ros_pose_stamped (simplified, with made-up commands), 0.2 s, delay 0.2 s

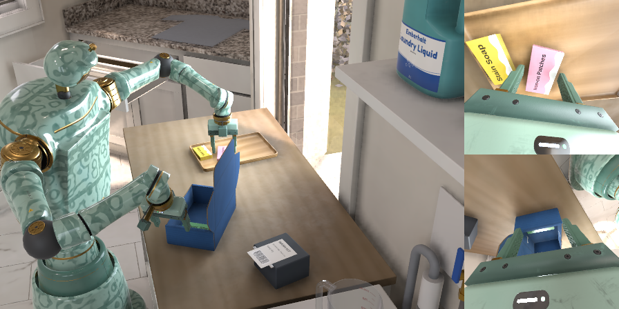R 495 -185 131, 0 41 -91, -100 0 0, 80. L 454 439 26, 1 0 -100, 97 26 1, 68. Base. Camera 1029 -1331 1057, -26 83 -49, 96 27 -3
right_pose: {position: {x: 0.4948, y: -0.1855, z: 0.1308}, orientation: {x: -0.693, y: 0.691, z: 0.147, w: 0.146}}
right_gripper: {position: 0.0802}
left_pose: {position: {x: 0.4543, y: 0.4395, z: 0.0264}, orientation: {x: 0.607, y: 0.794, z: 0.002, w: 0.003}}
left_gripper: {position: 0.0679}
base: {forward: 0.0000, left: 0.0000, turn_left: 0.000}

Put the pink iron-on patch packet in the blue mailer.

right_pose: {position: {x: 0.4948, y: -0.1856, z: 0.1307}, orientation: {x: -0.693, y: 0.691, z: 0.148, w: 0.146}}
left_pose: {position: {x: 0.4551, y: 0.4397, z: 0.0182}, orientation: {x: 0.607, y: 0.794, z: 0.001, w: 0.007}}
left_gripper: {position: 0.0619}
base: {forward: -0.0001, left: -0.0001, turn_left: 0.000}
